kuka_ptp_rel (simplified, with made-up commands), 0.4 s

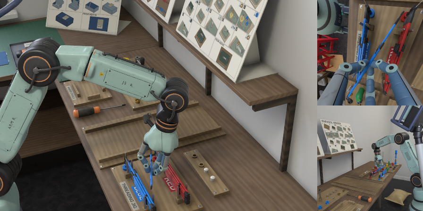R joints 24 10 89 4 83 -5, 403 -164 88, -26 8 -96, 90 -33 -27, 2, tips 0 -11 147, 6 5 146, -6 5 146. Torso joints 25. Base. Camera 73 -1149 952, 29 80 -53, 93 -36 -4

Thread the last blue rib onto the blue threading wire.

PTP_REL {A1 0.48, A2 1.10, A3 -1.64, A4 1.17, A5 2.46, A6 -5.91}
GRIP(0.0)
